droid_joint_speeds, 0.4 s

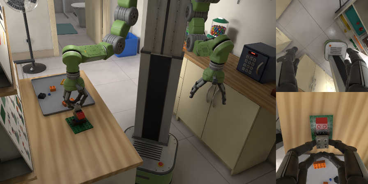R joints 17 4 22 76 136 127 159, 487 -320 100, 2 0 -100, 76 -65 1, 25, tips 18 -19 145, 18 22 145, -18 6 142, -18 -4 142. L joints 19 -40 65 90 66 -155 137, 352 293 205, 0 0 -100, 0 -100 0, 126, tips 18 74 147, 18 -74 147, -18 -74 147, -18 74 147. Torso joints 837. Base. Camera 1341 170 781, -83 -18 -53, -25 96 7

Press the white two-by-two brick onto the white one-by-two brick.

[0.01, -0.02, 0.07, 0.03, -0.07, 0.12, -0.08, 0.79, 0.000, -0.071, 0.031, 0.000, 0.102, 0.052, 0.000, 0.069, 0.042, 0.000, -0.065, 0.042, 0.01, -0.01, 0.00, 0.02, 0.00, 0.00, -0.01, 0.00, 0.000, 0.000, 0.000, 0.000, 0.000, 0.000, 0.000, 0.000, 0.000, 0.000, 0.000, 0.000, 0.000, 0.000, 0.000, 0.000]
